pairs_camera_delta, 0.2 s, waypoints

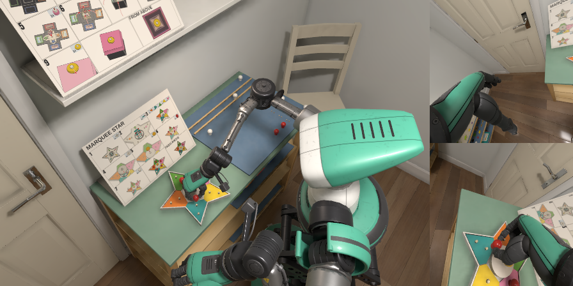R -76 204 1201, 0 61 79, -95 24 -18, 10, tips 16 28 124, 16 60 126, 7 45 63, -10 43 56, -22 42 51. L -20 294 701, 0 62 78, 100 3 -3, 96, tips 15 12 123, 21 -106 124, 4 -106 125, -13 -107 122, -28 -104 102. Base. Camera 1158, 0 -62 -78

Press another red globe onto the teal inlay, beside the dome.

R: position x=+0 y=-1 z=+1 rotation rx=-0.1 ry=-0.2 rz=+0.1 grip=-10 thumb thumb_x=+2 thumb_y=+13 thumb_z=-4 index index_x=+2 index_y=-12 index_z=-4 middle middle_x=+0 middle_y=+0 middle_z=+0 ring ring_x=+0 ring_y=-1 ring_z=+0 little little_x=+1 little_y=+0 little_z=+0 | L: position x=+0 y=+0 z=+0 | base forward=+0 left=+0 turn_left=+0.0
